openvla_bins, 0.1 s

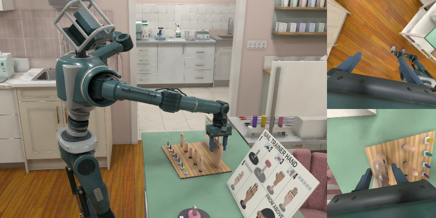R 263 190 1555, -1 94 34, -96 8 -26, 56. L -402 -305 2117, -1 94 33, 49 30 -82, 110. Base. Camera 801, 1 -94 -33

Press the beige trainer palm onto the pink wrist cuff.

128 128 128 128 128 128 129 128 128 128 128 128 128 255 128 128 128
